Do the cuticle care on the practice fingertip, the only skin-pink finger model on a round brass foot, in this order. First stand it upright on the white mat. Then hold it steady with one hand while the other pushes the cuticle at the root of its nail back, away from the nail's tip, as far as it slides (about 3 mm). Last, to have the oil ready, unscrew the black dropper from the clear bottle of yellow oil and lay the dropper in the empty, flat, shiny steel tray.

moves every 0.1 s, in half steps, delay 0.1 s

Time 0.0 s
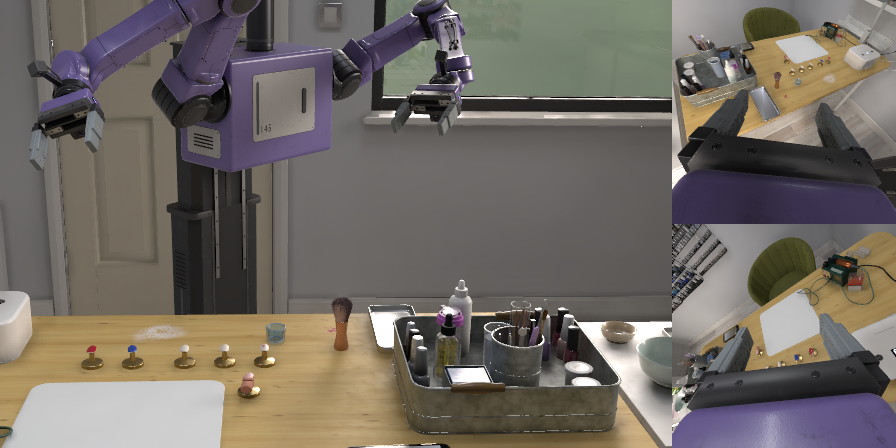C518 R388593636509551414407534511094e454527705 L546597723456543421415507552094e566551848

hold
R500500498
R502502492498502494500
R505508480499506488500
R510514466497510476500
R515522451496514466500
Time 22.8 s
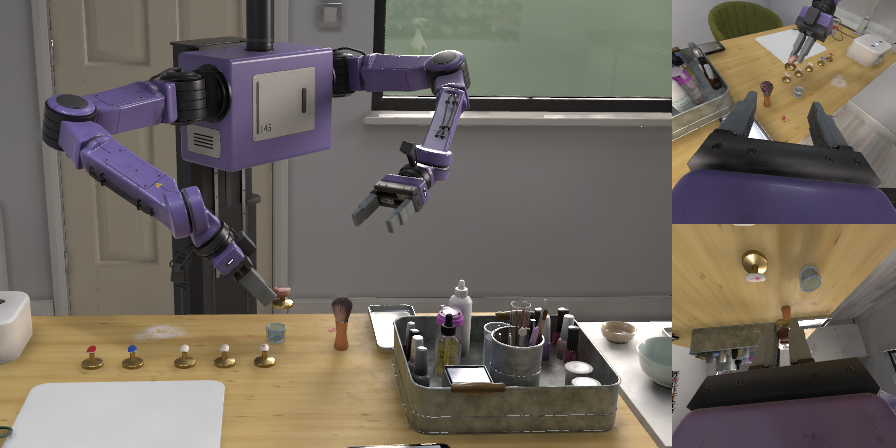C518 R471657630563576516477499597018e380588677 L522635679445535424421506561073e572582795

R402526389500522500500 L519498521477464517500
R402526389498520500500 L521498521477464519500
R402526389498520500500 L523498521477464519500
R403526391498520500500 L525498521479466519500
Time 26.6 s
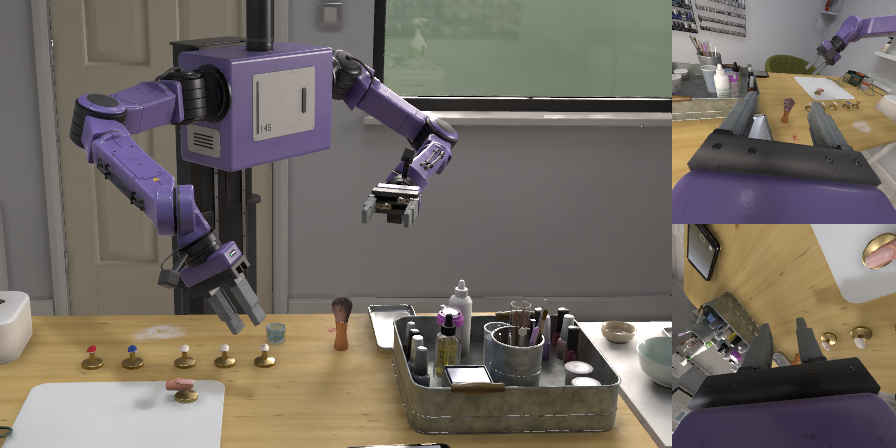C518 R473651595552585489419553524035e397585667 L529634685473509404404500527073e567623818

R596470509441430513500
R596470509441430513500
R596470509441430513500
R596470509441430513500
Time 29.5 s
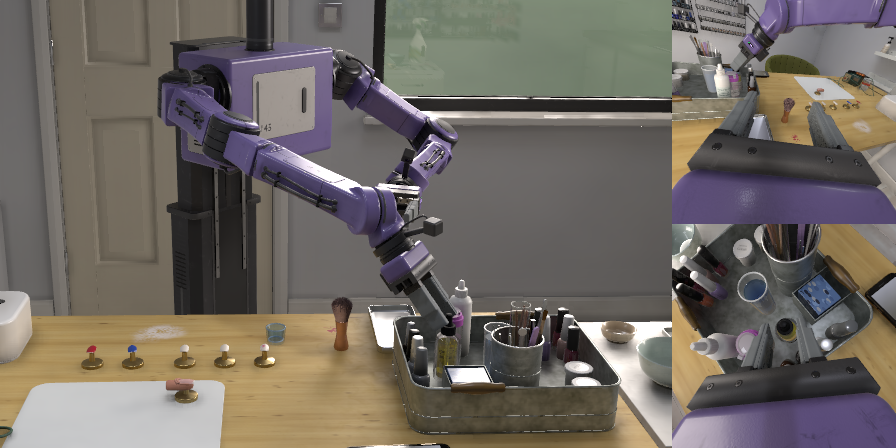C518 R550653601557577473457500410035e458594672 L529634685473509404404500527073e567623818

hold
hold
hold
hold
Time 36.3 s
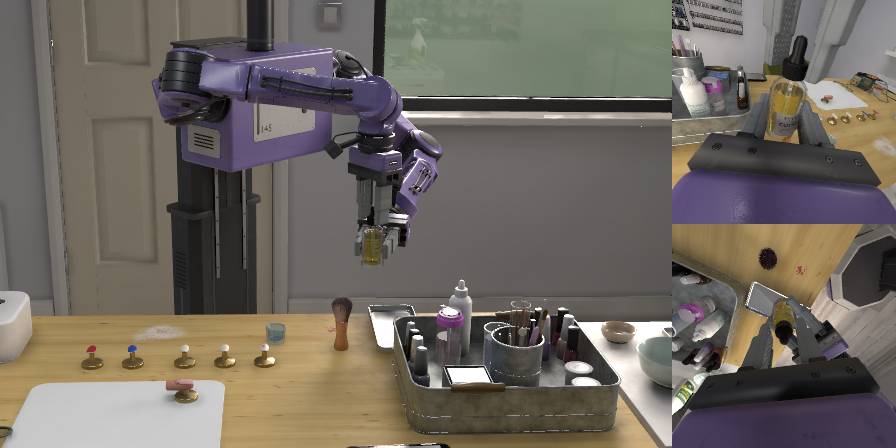C518 R521627660500600500451500587035e438564667 L520641656473509404404500527041e554626790

R500504500500628500500
R502502500500606500500
R500502500500568500500
R500500502500532500465
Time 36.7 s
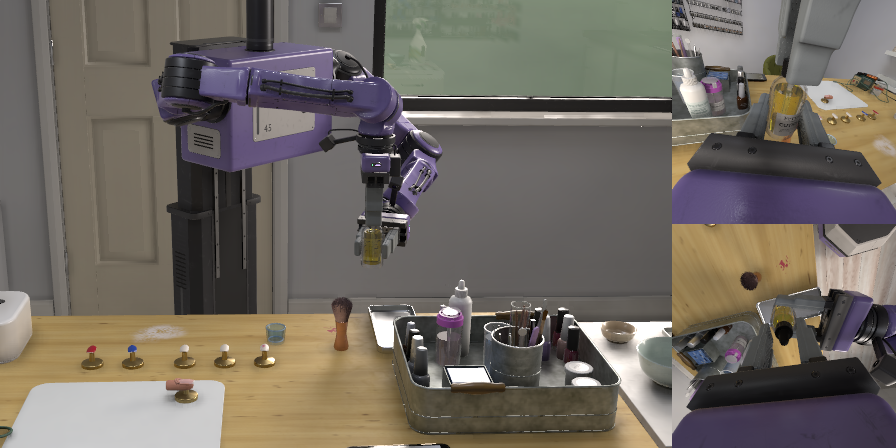C518 R521628660500600500510500599035e438566666 L521641656473509404404500527041e554626790

hold
hold
R500500500
hold
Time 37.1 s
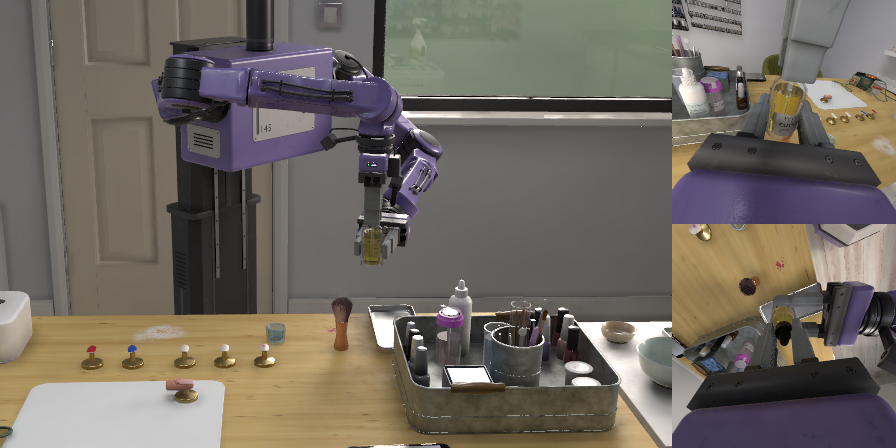C518 R521628660500600500514500599023e438566666 L521641656472509404404500528042e554625790

hold
R500500500500458500500
R500498500500414500500
R500498502500376500500
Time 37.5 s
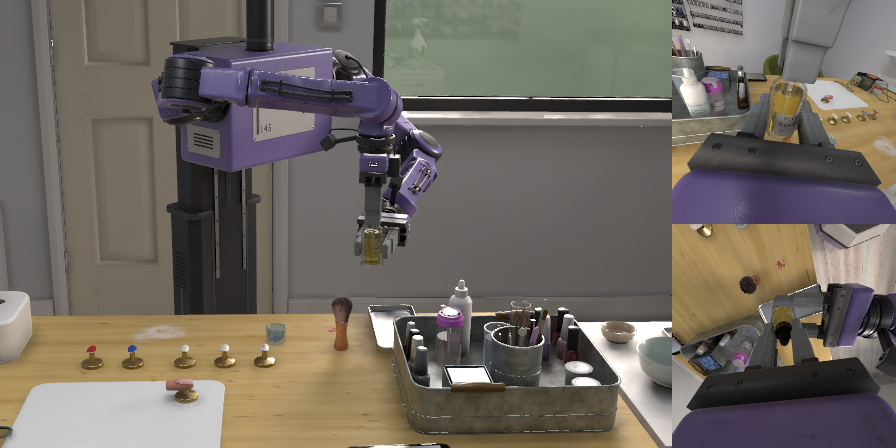C518 R521628660500600500498500600023e438566666 L521641656474509404404500526042e554626790

R500498502500360500500
R500498502500356500500
R500498502500356500500
R500498500502358498500
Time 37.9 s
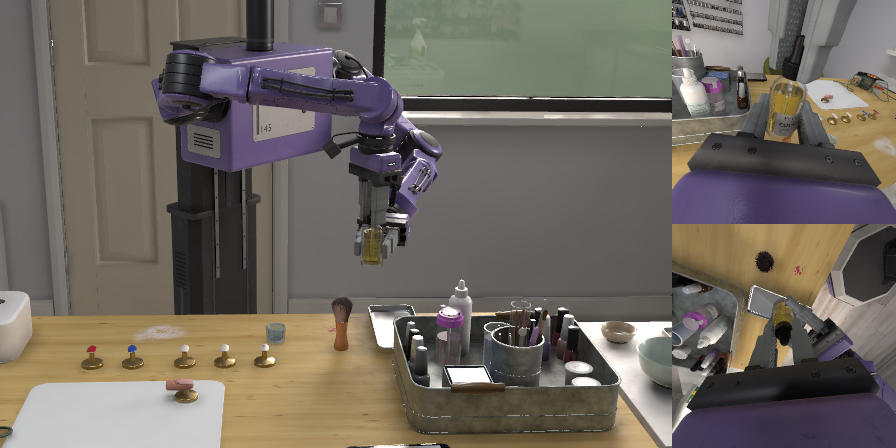C518 R521628660499600500428500569023e438564667 L520640656473509404404500527042e554625790

R500498502502358498500
R500500502502358498500
R500498502500358500500
R500498502502358500500
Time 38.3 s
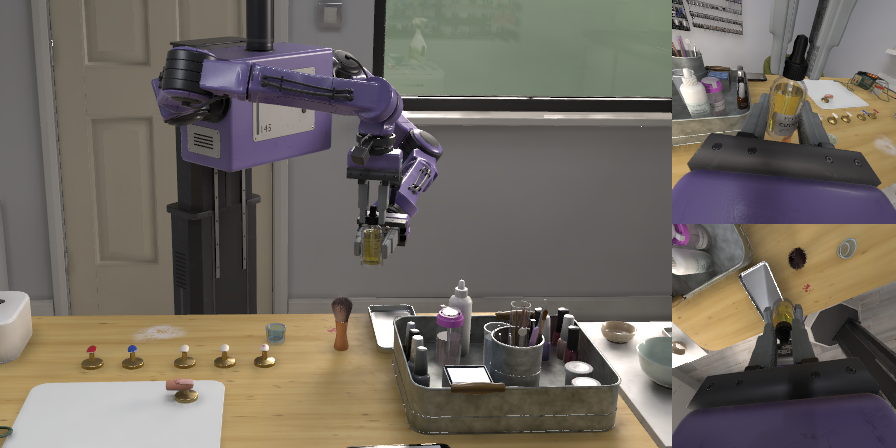C518 R521628660499600500400499498023e439563668 L520641656473509404404501527042e554625790

R500498502502358498500
R500500502502358498500
R500498500502356498500
R500498500502356498500
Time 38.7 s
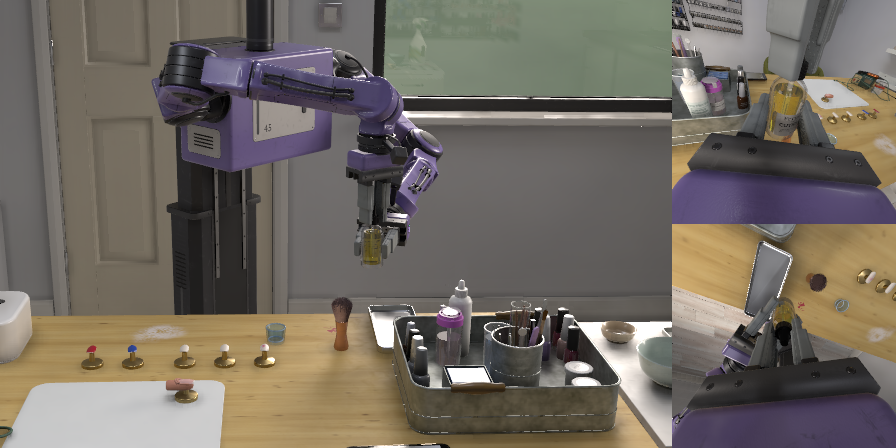C518 R521628660499600499431499427023e439561668 L520641656473510404404501527042e555625790

R500498502504358500500
R500498502504358500500
R500498502504358500500
R500498502504358500500
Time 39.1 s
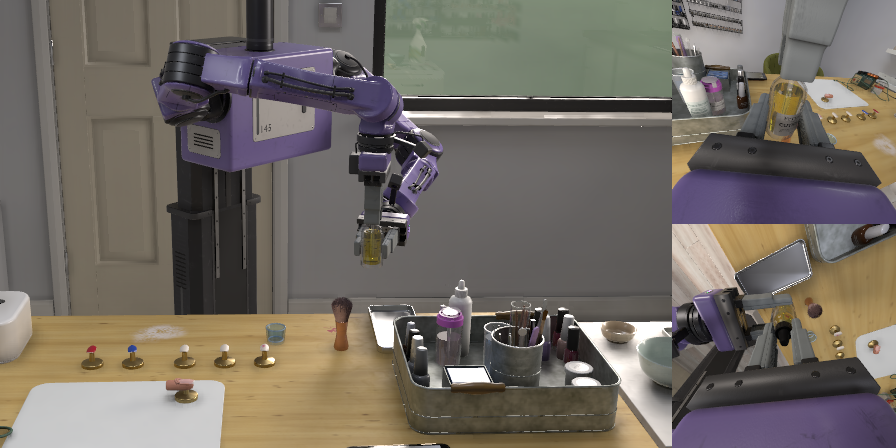C518 R521628660499600499504499400023e439560668 L520641656473510404404500527041e555625790

R500498502504358500500
R498498502504358500500
R498498502502356500500
R498498502502356500500
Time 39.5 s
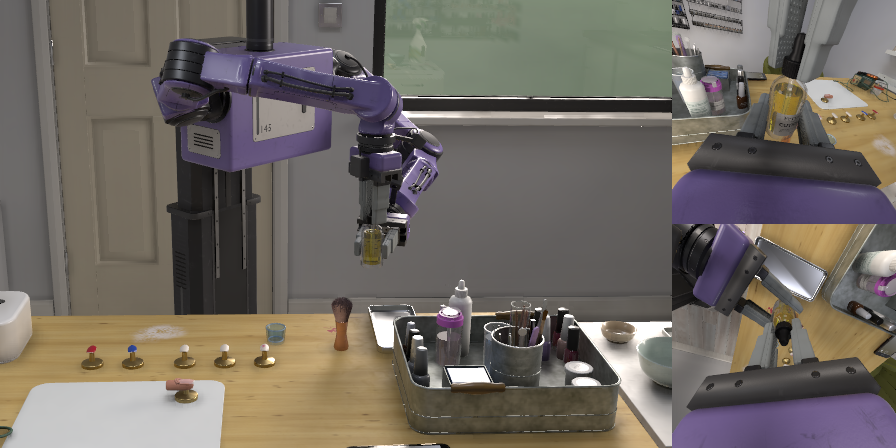C518 R521628660500600499574499433023e439560669 L520641656473510404404500527041e555625790

R498498502502358502500
R500498500502358502500
R500498500502358502500
R500498500502358500500
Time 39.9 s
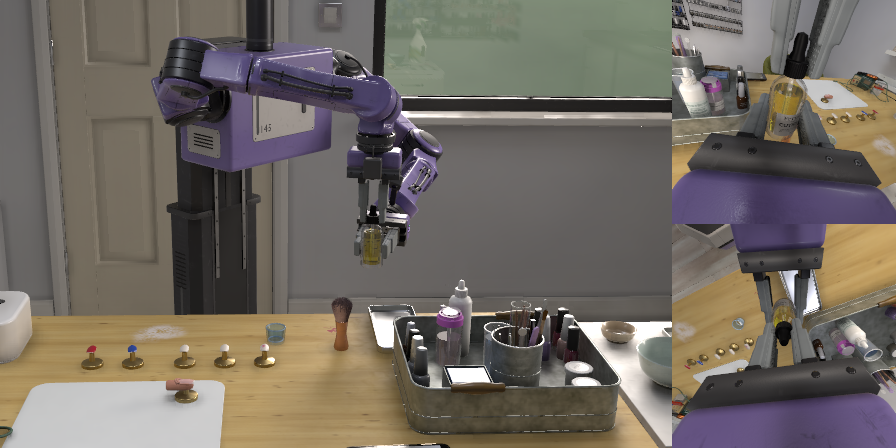C518 R521627660500600500600500505023e439559669 L520641656473509404404500527041e554625790

R500498502502364500500
R498498502500402500500
R500498502500444500512
hold
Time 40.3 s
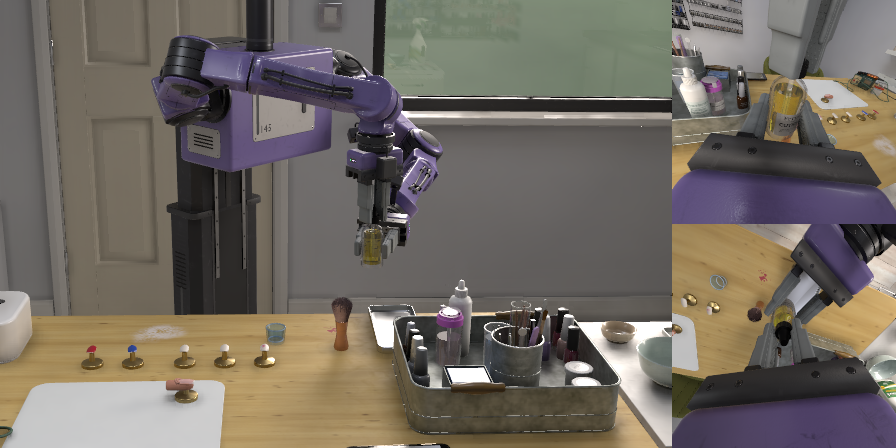C518 R521627660500600499579500561032e439559669 L521641656473509404404500527041e554625790

R500500500
hold
R498500500502506500500
R500500500500542500500
